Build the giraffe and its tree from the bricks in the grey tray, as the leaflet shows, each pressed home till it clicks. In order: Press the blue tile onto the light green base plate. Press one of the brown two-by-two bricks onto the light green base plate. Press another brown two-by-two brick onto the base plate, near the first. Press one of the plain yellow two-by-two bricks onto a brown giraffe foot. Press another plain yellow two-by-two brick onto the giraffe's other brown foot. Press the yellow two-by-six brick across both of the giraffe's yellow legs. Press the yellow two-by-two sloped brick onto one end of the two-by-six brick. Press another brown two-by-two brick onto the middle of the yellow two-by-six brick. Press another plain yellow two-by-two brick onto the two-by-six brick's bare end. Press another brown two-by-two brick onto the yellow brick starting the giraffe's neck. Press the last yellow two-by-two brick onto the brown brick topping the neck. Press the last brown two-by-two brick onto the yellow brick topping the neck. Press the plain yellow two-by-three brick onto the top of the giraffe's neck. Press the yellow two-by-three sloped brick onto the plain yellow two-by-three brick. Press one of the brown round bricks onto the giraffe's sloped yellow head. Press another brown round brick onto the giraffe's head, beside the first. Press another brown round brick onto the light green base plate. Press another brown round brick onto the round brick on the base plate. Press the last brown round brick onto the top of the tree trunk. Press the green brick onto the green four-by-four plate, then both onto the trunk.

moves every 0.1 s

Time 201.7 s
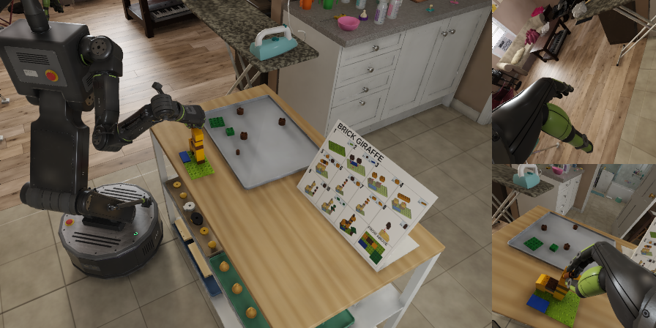C544 R453719536490593535588492547007t516536624i524560626m506556625r490542556l478541551e380721517 L278686700500600500480500402096t515512623i521394624m504394625r487393622l472396602e212678655

R500499503
R499500503
R499500503
R499500503499500500500
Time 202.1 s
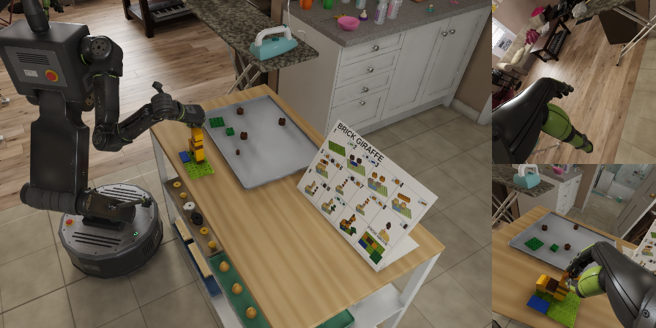C544 R453719536490593534588493547007t516536624i524560626m506556625r490542556l478541551e380721517 L278686700500600500480500402096t515512623i521394624m504394625r487393622l472396602e212678655

R499500504497500499500
R498499504495500497500
R498498504491500496500
R499498504488500495500
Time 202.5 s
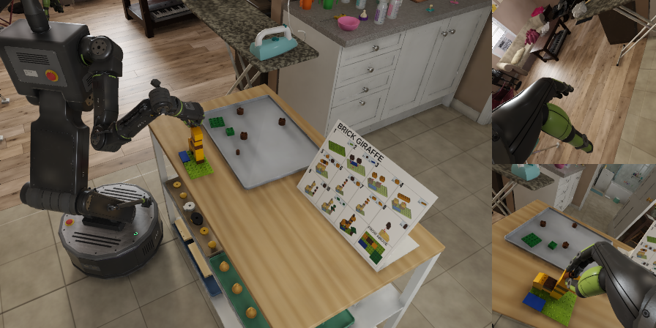C544 R453719537494597524588494548007t516536624i524560626m506556625r490542556l478541551e379721517 L278686700500600500480500402096t515512623i521394624m504394625r487393622l472396602e212678655

R499499504487500494500
R498499504487500494500
R499500503489500495500
R500501503491500496500
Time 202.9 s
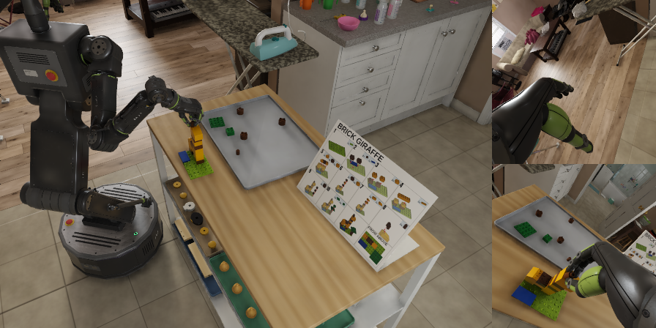C544 R452719538502600508587495549006t516536624i524560626m506556625r490542556l478541551e376721517 L278686700500600500480500402096t515512623i521394624m504394625r487393622l472396602e212678655

R500503502495500497500
R500505500498500499500
R501505500
hold
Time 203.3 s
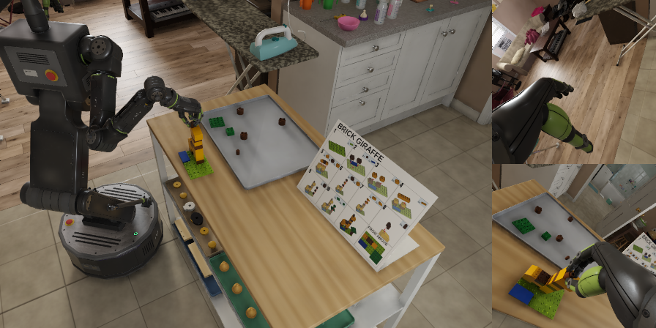C544 R452720538505600503587495549006t516536624i524560626m506556625r490542556l478541551e375721517 L278687700500600500480500402096t515512623i521394624m504394625r487393622l472396602e212678655

hold
R501505499
R501506499
R501506500500500502500
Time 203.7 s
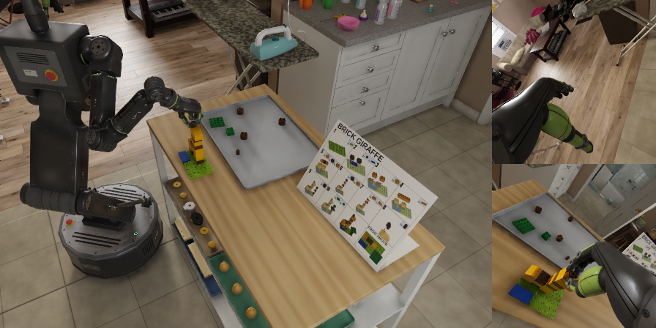C544 R452720538505600503587495549006t516536624i524560626m506555624r490542556l478541551e375722518 L278687700500600500480499402096t515512623i521394624m504394625r487393622l472396602e212678655

R502506500499500503500
R502505499501500502500
R501505499503500500500e499506506
R500505499503500498500i498490496m499496498r500501500
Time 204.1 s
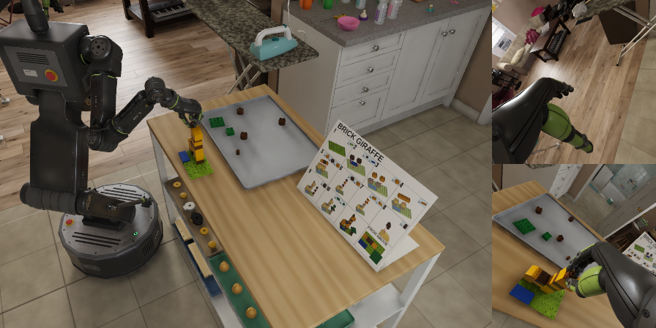C544 R452720538504600505587494549005t515537624i524560626m506554624r490542556l478541551e375722518 L278686700500600500480500402096t515512623i521394624m504394625r487393622l472396602e212678655

R500504500500500498500
R501504500498500499500
R501504501497500501500
R501504500
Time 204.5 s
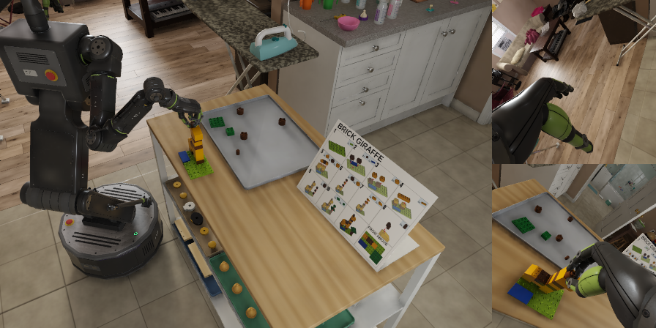C544 R452720538506600502587494549005t515537624i524560625m505554624r490543556l478541551e374723518 L278687700500600500480500402096t515512623i521394624m504394625r487393622l472396602e212678655

R502504500501500502500
hold
hold
R502502500t502511496i498491497m500498499
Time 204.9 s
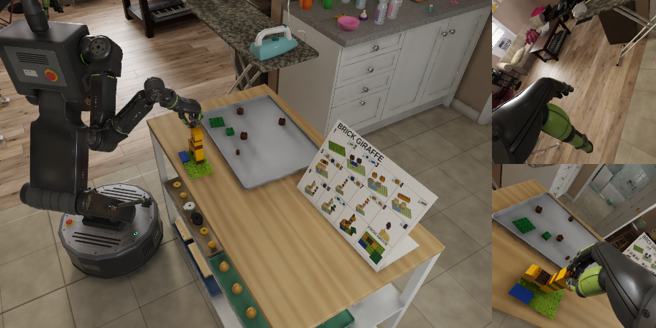C544 R452720538505600503587494549004t515537624i524560625m505554624r490543556l478541551e375722518 L278687700500600500480500402096t515512623i521394624m504394625r487393622l472396602e212678655

R502501500t501504499i499497499m500499500
R501500500t500499500i500501500m500501500
R501499500t500497500i500503500m500503500
R501499500t500495500i500505500m500505500
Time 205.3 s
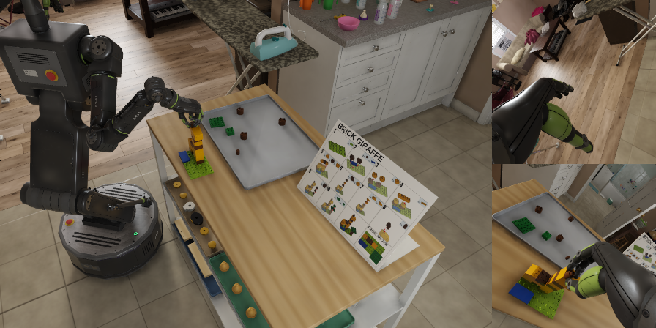C544 R452720538504600503587495549010t515535624i524563625m505556624r490543556l478541551e375722518 L278686700500600500480500402096t515512623i521394624m504394625r487393622l472396602e212678655

R501496500t500492500i500507500m500510501r500500503l500500503
R503486502t500494500i500504500m501509501r500499504l500499503
R508476507i500499500r500498507l501498506
R523475517500502500500r500499504l500499503
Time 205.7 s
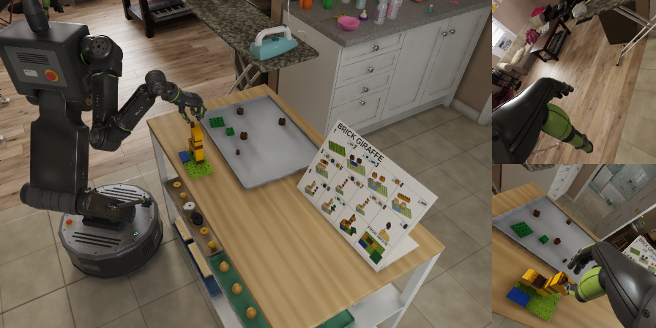C544 R454715539504600503587495549023t515528624i524567625m506565625r490541560l478540555e379719515 L278686700500600500480500402096t515512623i521394624m504394625r487393622l472396602e212678655

R539480528500503501500t500494500i500504500m500506500r500501503l500500503
R549485535500503501500t500490500i500509500m500510500r500500502l500500502
R552489538500504500500r500500502
R552494538499505500500
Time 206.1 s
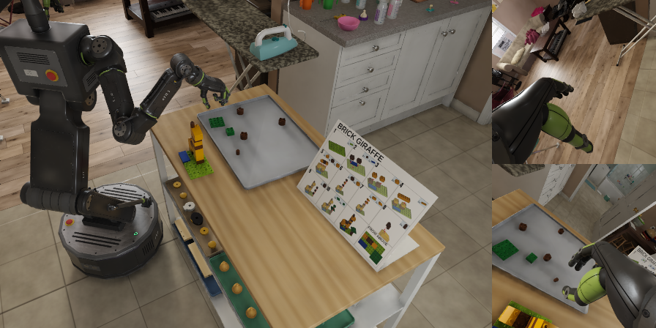C544 R476708555503600503590496544040t515519624i524574625m506575625r490541564l478540558e402710515 L279686700500600500480500402096t515512623i521394624m504394625r487393622l472396602e212678655

R552499538499505500500r500499501l501500501e550489520
R552507538500505500500r500499501e547500531
R551513537500505499500r500499501e540500531
R549520536499505499500l500500501
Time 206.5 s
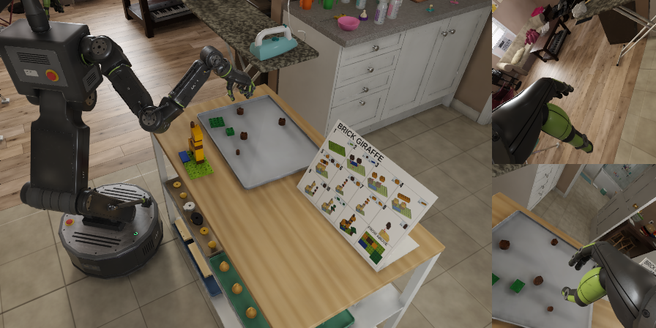C544 R499712571502600502593498537042t515518624i524575625m506575625r490540565l479540559e422707526 L279686700500600500480499402096t515512623i521394624m504394625r487393622l472396602e212678655

R547526534499506499500
R545532532499506500500
R542536530500506500500
R541539529500505499500
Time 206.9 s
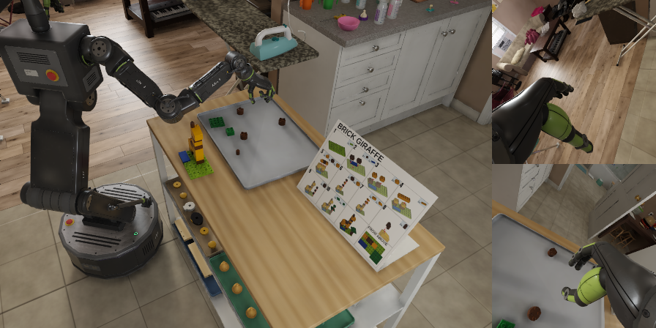C544 R516724583500600501595500530042t515518624i524575625m506575625r490540566l479539560e434703537 L279686700500600500480499402096t515512623i521394624m504394625r487393622l472396602e212678655

R540541529500504499500
R538541528500504499500
R535539526500504499500
R528532521500503499500
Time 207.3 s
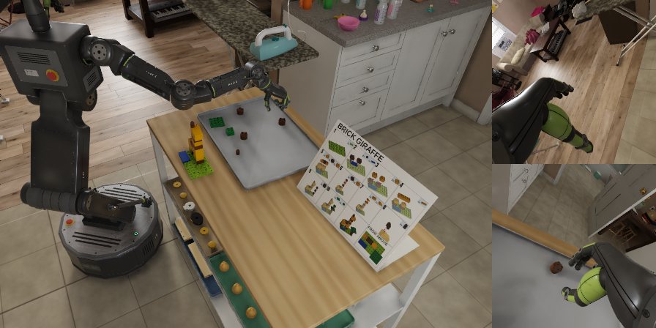C544 R535744597499600499597501524042t515518624i524575625m506575625r490540566l479539560e445698552 L279686700499600500480499402096t515512623i521394624m504394625r487393622l472396602e212678655

R521525515
R516521511501501499500
R511516507501501499500
R505512504
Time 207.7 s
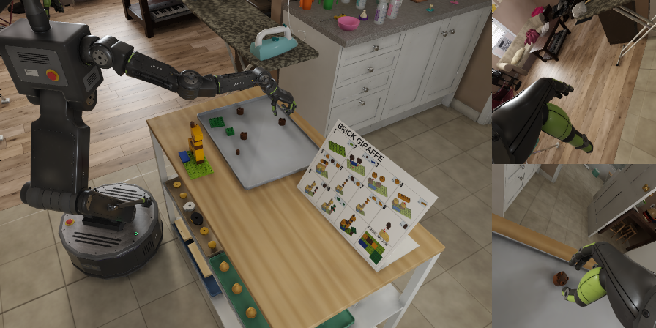C544 R542753601499600500598501522042t515518624i524575625m506575625r490540566l479539560e449696565 L279687700499600500480499402096t515512623i521394624m504394625r487393622l472396602e212678655

hold
R499501500500500499500
hold
hold
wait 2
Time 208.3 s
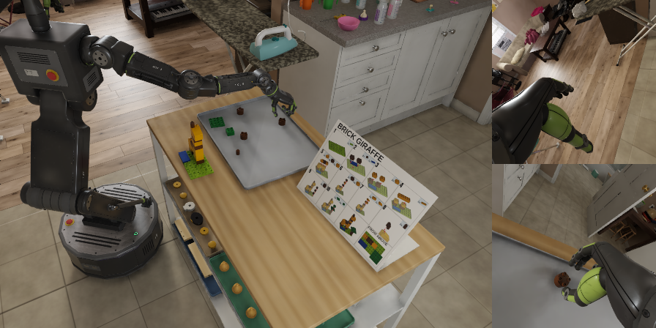C544 R542754602500600500598500522042t515518624i524575625m506575625r490540566l479539560e449697566 L279687700499600499480499402096t515512623i521394624m504394625r487393622l472396602e212678655

R498499499
R497499498
hold
hold
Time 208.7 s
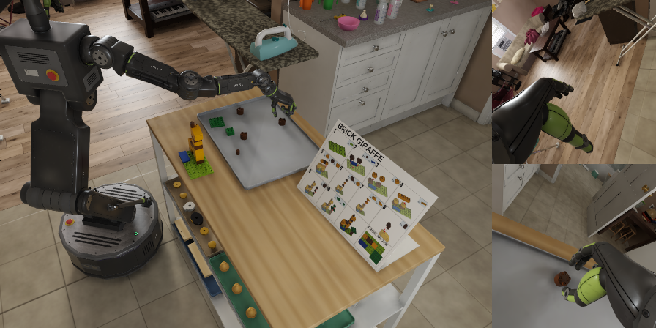C544 R542754601500600500598500522042t515518624i524575625m506575625r490540566l479539560e449697565 L279687700499600499480499402096t515512623i521394624m504394625r487393622l472396602e212678655

hold
hold
Re499505504
Re496512507
Re496515510
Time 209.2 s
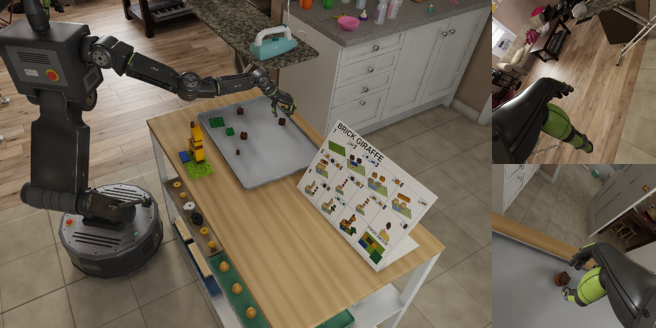C544 R542754601500600500598500522042t515518624i524575625m506575625r490540566l479539560e448699567 L279686700500600500480499402096t515512623i521394624m504394625r487393622l472396602e212678655

Re496515513
R499499500500500500500e496513515
R498499500e496511515
Re497507510
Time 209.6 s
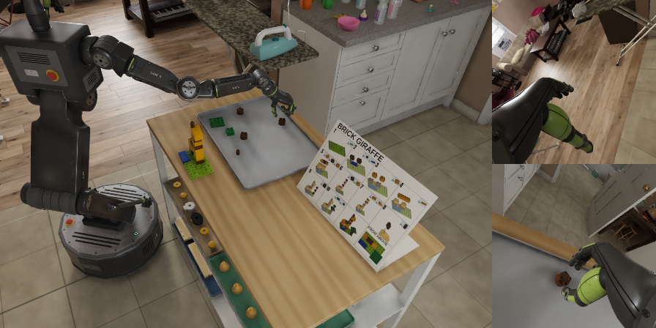C544 R542754601500600500598500522042t515518624i524575625m506575625r490540566l479539560e446705573 L279687700499600499480499402096t515512623i521394624m504394625r487393622l472396602e212678655

hold
hold
R499499499
hold
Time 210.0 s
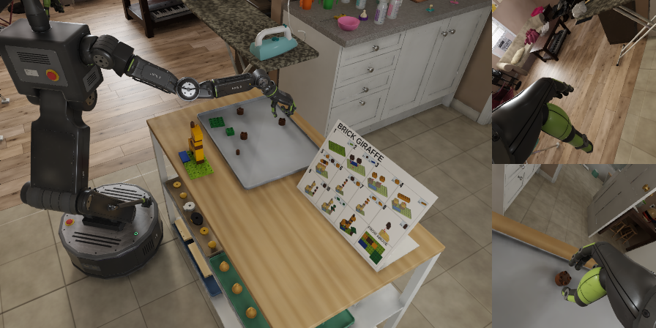C544 R542754601500600500598500522042t515518624i524575625m506575625r490540566l479539560e446706574 L279687700499600499480499402096t515512623i521394624m504394625r487393622l472396602e212678655

R499499500
R499505500
R499512500500499501500
R498516500
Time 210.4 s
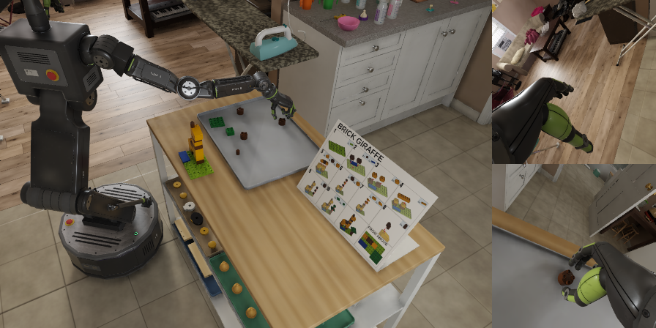C544 R542758602500600500597500522042t515518624i524575625m506575625r490540566l479539560e446706575 L279687700499600499480499402096t515512623i521394624m504394625r487393622l472396602e212678655

R499514500t500506500i499494500m500495500
R499511499t500512500i499488500m500489500
R499505499i500490500m500489500
Rt500504499i500498499m500499499
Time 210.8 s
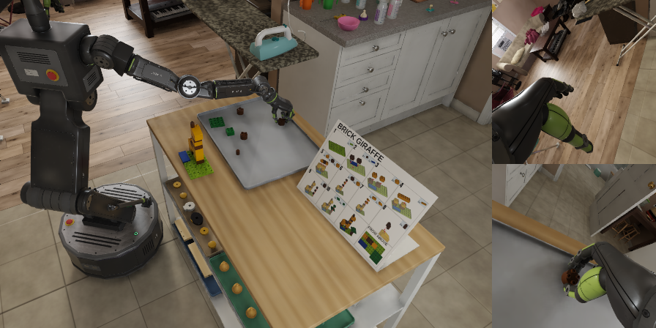C544 R542763602500600500597500522026t515525625i524566626m506567626r490540566l479539560e446705577 L279687700500600499480499402096t515512623i521394624m504394625r487393622l472396602e212678655

R498500499t501510497i499497498m500498498r500501498l500500498
Rt502516495i499494498m500494497r500500497
R498498499r500500497l501500497
R494491499i499492498m500492498r500500497
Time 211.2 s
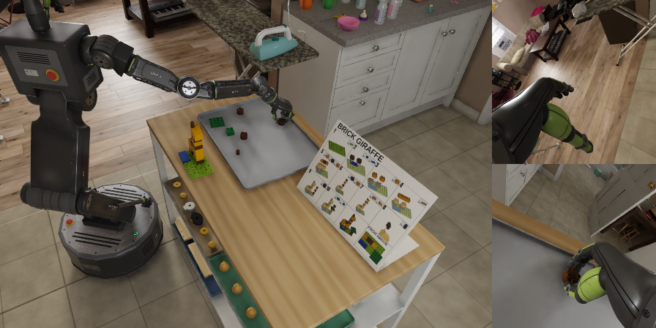C544 R542763602499600500597501523025t515528623i524567625m506569624r490540563l479540557e446706577 L279687700499600499480499402096t515512623i521394624m504394625r487393622l472396602e212678655

R488485499r500500497l501501498
R476486498r500500497l501500498
R464491497t501514497r500500497l500500498
R457496496
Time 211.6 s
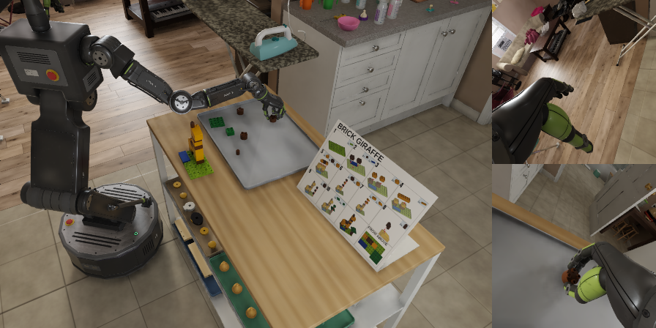C544 R530758601500600500597500523025t515527624i524566625m506568625r490540559l479540554e439716566 L279686700499600499480499402096t515512623i521394624m504394625r487393622l472396602e212678655

R453498496500500500500r500501497l500500498
R453501496
R456504496l500501498
R469509498
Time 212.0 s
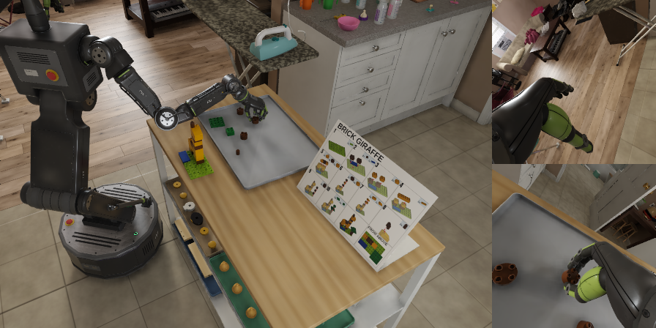C544 R512759599501600500597499522025t515527624i524566625m506568625r490541557l479540552e425728556 L279687700499600499480499402096t515512623i521394624m504394625r487393622l472396602e212678655

R484512499r499501499l500501499
R494510500
hold
Rr500502499l500501499
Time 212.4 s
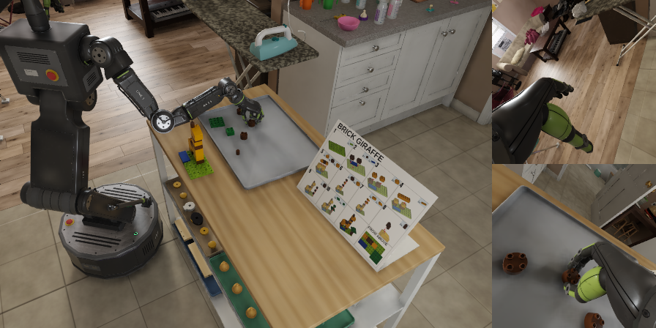C544 R508763599500600500597500523025t515527624i524566625m506568625r490542556l478541552e421731555 L279686700499600499480499402096t515512623i521394624m504394625r487393622l472396602e212678655

hold
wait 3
R500499501
hold
hold
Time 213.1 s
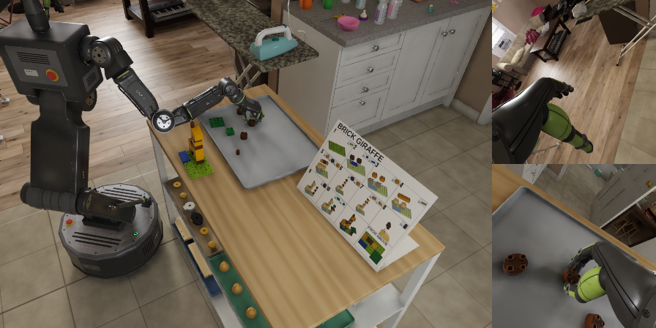C544 R508763599500600500597500523025t515527624i524566625m506568625r490543556l478542551e421730555 L279687700500600499480499402096t515512623i521394624m504394625r487393622l472396602e212678655

hold
Rt500510498i499495499m500495499
Rt500502500i500499500m500499500
R499498499t500498500i500502500m500501500
Rt500497500i500504500m500504500
Rt500493500i500507500m500507500r500499501l500500501
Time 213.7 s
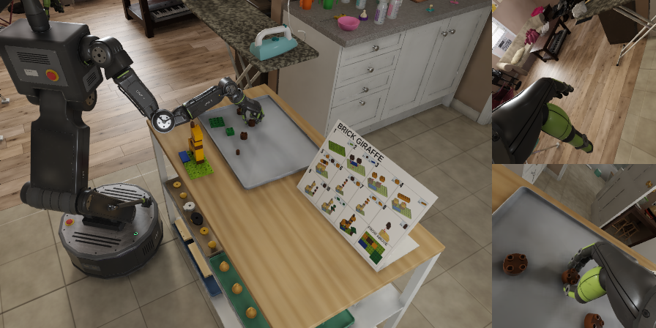C544 R508763599500600500597500523029t515525624i524569625m506570625r490543556l478542551e421730555 L279687700500600499480499402096t515512623i521394624m504394625r487393622l472396602e212678655

Rt500493500i500506500m500507500r500498504l500498504
Rm500503500l500499503
Rr500498506l501499504
Ri500501500r500499504
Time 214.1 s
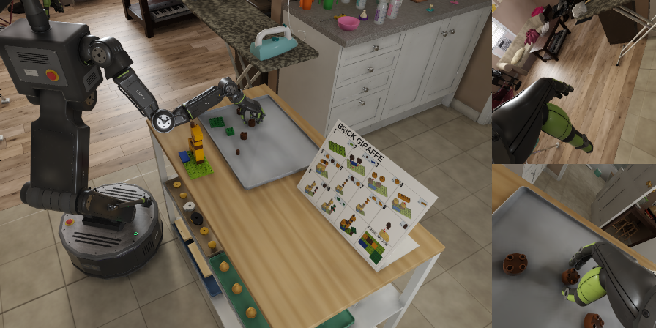C544 R508763599500600500597500523041t515518624i524575625m507576625r490541560l478541554e421730555 L279687700500600499480499402096t515512623i521394624m504394625r487393622l472396602e212678655

Rr500500504l501498504
R500498500r500500503
Rl500499503
R499494500r500500502
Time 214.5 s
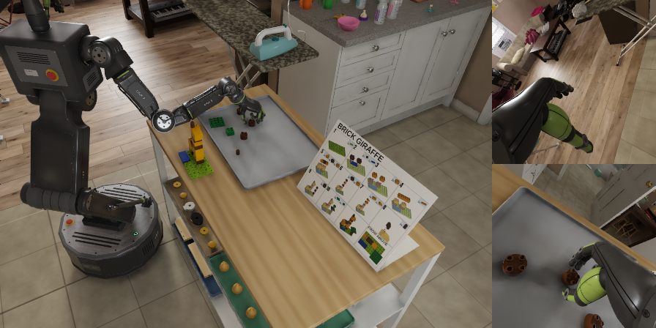C544 R509762599500600500597500523042t515518624i524575625m507575625r490540565l478539559e421730555 L279686700500600499480499402096t515512623i521394624m504394625r487393622l472396602e212678655

R497483502
R493475508r500500501
R482474522
R472477536500499500500t500502500
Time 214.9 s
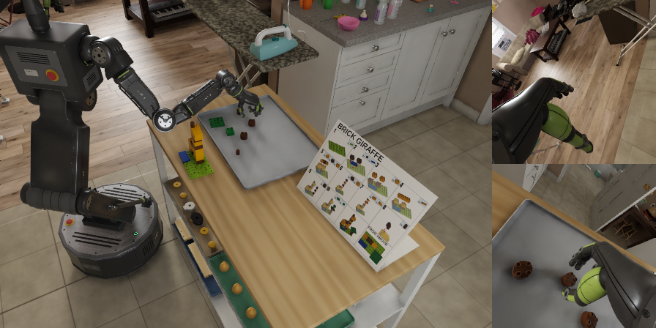C544 R505754604500600500597500523042t515518624i524575625m507575625r490540566l478539559e422730556 L279686700499600500480499402096t515512623i521394624m504394625r487393622l472396602e212678655

R466482544500498500500t500506499i500498500m500498500r500500499l501500499
R463486548500497500500t500501500i500500501m499500500r500499500l501500500
R462488549500497500500i500499500m500499500r500500501
R462489549500497500500r500500501
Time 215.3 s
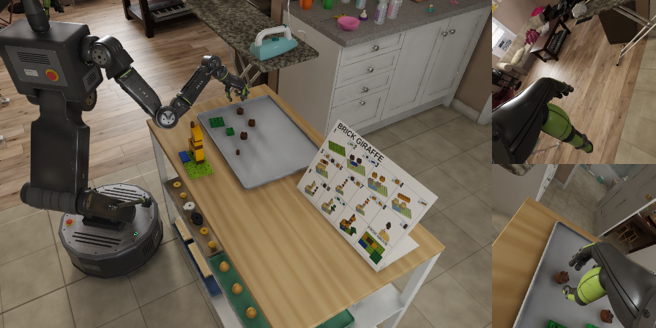C544 R489747625500600500596500526039t515520624i524575626m506575625r490540566l479539559e422732564 L279687700499600499480499402096t515512623i521394624m504394625r487393622l472396602e212678655

R463490549500497501500
R462492549500497501500
R462494548501497500500
R462495548501496500500
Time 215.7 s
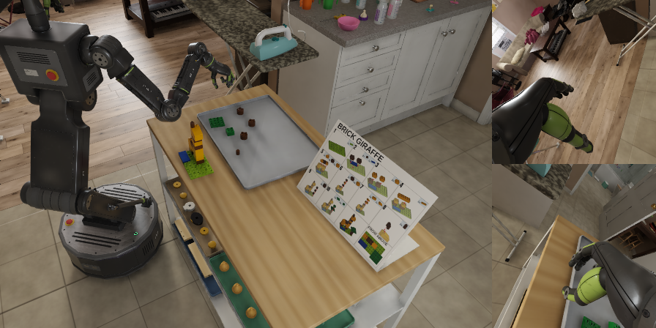C544 R474745644500600499595500530039t515520624i524574625m506574625r490540566l479539559e422734578 L279687700499600499480499402096t515512623i521394624m504394625r487393622l472396602e212678655

R462497549500496500500
R462498549500497500500
R462499548
R464500545501498501500
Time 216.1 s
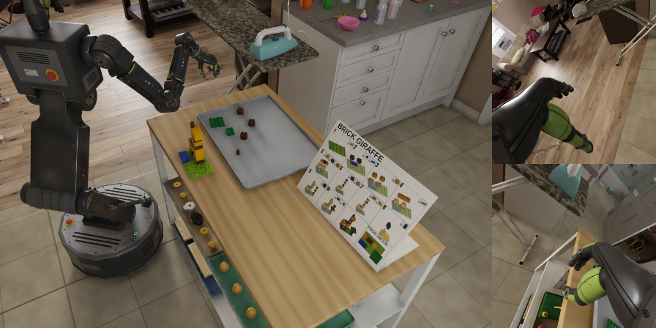C544 R458744666500600499594500534039t515520624i524574625m506574625r490540566l479539559e418734595 L279687700499600499480499402096t515512623i521394624m504394625r487393622l472396602e212678655

R469502540501497500500e489497531
R476504531
R485506519
R492506509
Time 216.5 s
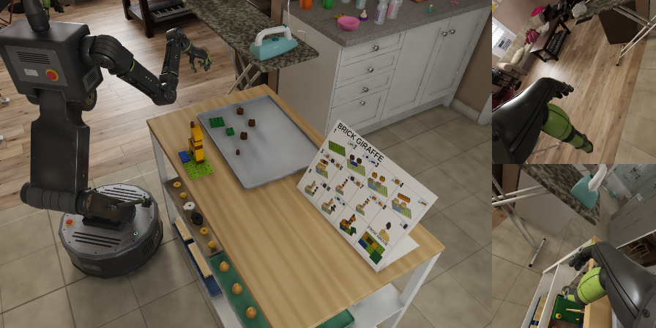C544 R445746683501600500593500537039t515520624i524574625m506574625r490540566l479539559e414733606 L278687700500600499480499402096t515512623i521394624m504394625r487393622l472396602e212678655

R497503502
hold
R500500499
hold
hold
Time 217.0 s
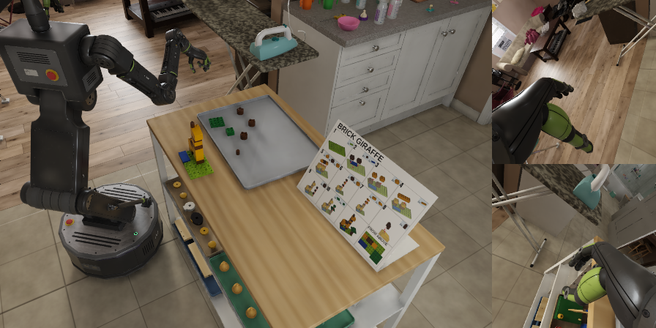C544 R444747684500600500593500537039t515520624i524574625m506574625r490540566l479539559e413734606 L278687700500600499480499402096t515512623i521394624m504394625r487393622l472396602e212678655

hold
R501499498
hold
hold
hold
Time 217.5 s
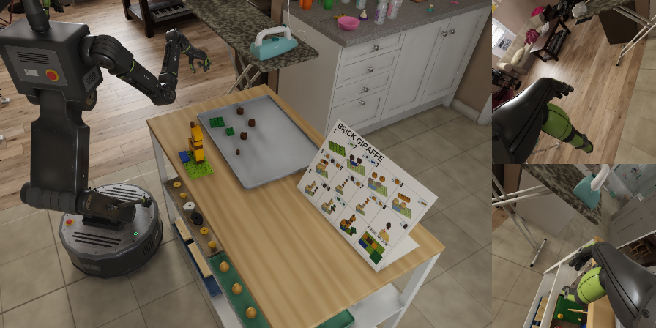C544 R444747684500600500593500537039t515520624i524574625m506574625r490540566l479539559e413734606 L278687700500600499480499402096t515512623i521394624m504394625r487393622l472396602e212678655

B500500496
B501501486
B502503473
B502504461
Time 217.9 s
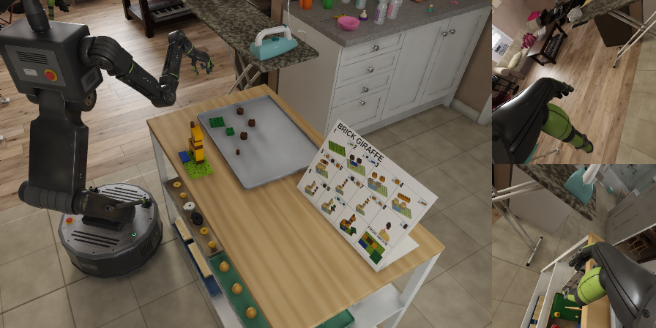C544 R449747677500600500595500531039t515520624i524574625m506574625r490540566l479539559e413734603 L285687703500600500474499403096t515512623i521394624m504394625r487393622l472396602e215678660

B503504451
B504505442
B504506434
B504506429
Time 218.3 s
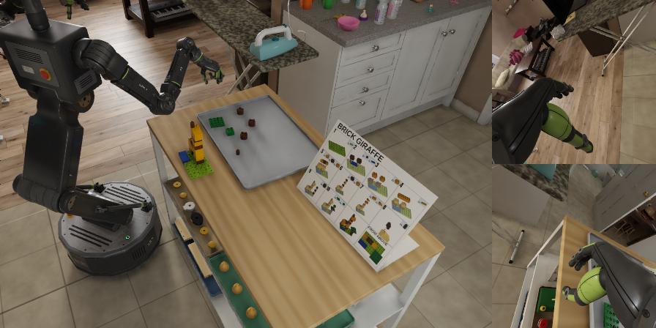C544 R463747653500600500599500513039t515520624i524574625m506574625r490540566l479539559e414734588 L307687710499600499457499410096t515512623i521394624m504394625r487393622l472396602e229678679

B505506426
B505507425
B505507426
B505506430
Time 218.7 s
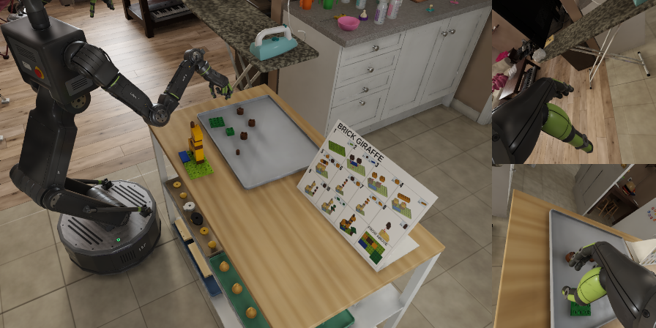C544 R473747626500600500600500493039t515520624i524574625m506574625r490540566l479539559e412734569 L331687712499600500439499420096t515512623i521394624m504394625r487393622l472396602e251678700

B504505436
B503505443
B503504453
B502503464
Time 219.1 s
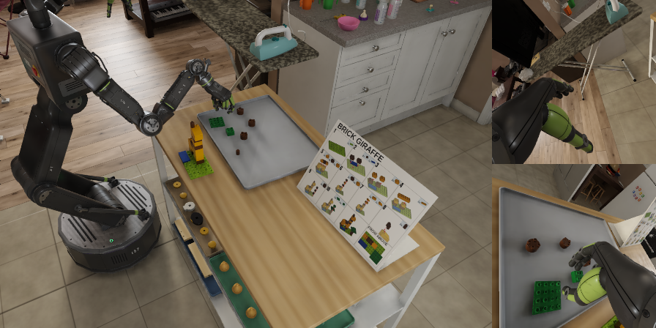C544 R478747598500600500597500474039t515520624i524574625m506574625r490540566l479539559e407734555 L354687710499600500425499433096t515512623i521394624m504394625r487393622l472396602e272678712

B501502476
B501501488
hold
hold
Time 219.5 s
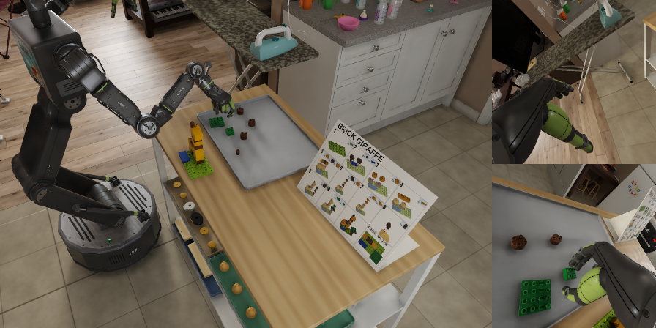C544 R478747593500600500596500471039t515520624i524574625m506574625r490540566l479539559e405734551 L358687709499600500423499436096t515512623i521394624m504394625r487393622l472396602e278678715

hold
hold
R504499487t500505500i500496500m500496500
R509499473500502500500
R513499460500512500500t500505500i500496500m500496500
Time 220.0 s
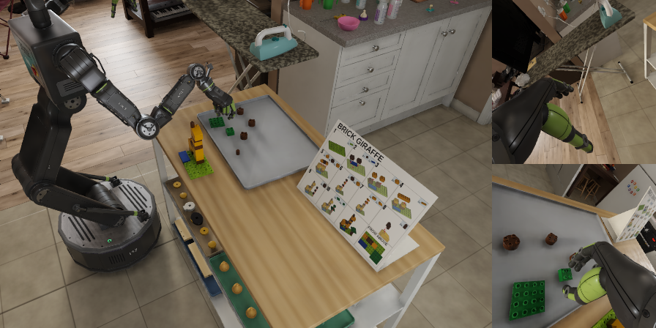C544 R480747588500600500595500470033t515523624i524571625m506571625r490540566l479539559e405733548 L358687709499600500423499436096t515512623i521394624m504394625r487393622l472396602e278678715

R516500452500522500500t500504500i500496500m500496500
R517502450500529500500t500501500i500500501m500499500
R517504452500532500500t500507498i500497499m500497499r500500498l500500499
R516507454500530500500t500502500i500499500m500499500r500500499l500501500
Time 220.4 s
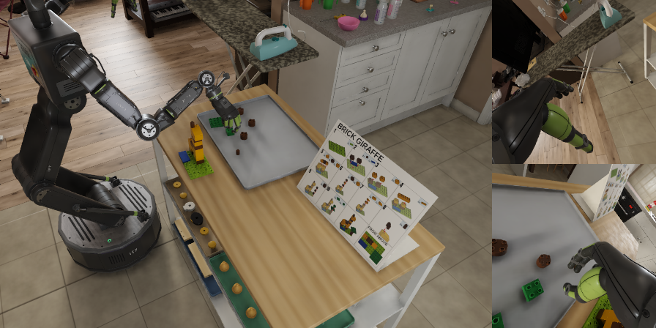C544 R486748569500600500580500439027t515526624i524569626m506568625r490540566l479539559e408731547 L358687709499600500423499436096t515512623i521394624m504394625r487393622l472396602e278678715

R514510457499525499500t500508498i499496499m500496499r500500498l500500499
R510512468499516499500t500499500i500500501m500500501r500500501l500500501
R506511481500507500500t500506498i500496499m500497499r500500499l500500499
R502506492t500495502i501500501m500501501r500500501l500500501
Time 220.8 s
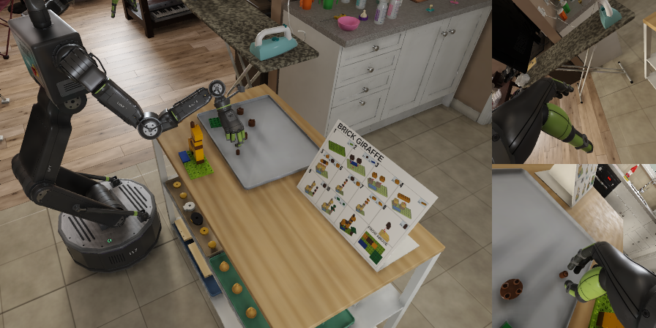C544 R493754552500600501557501418019t515531623i523566625m506566625r490540565l479539559e410729546 L358687709499600500423499436096t515512623i521394624m504394625r487393622l472396602e278678715

R500501498i500501500
R499499500
hold
hold
hold
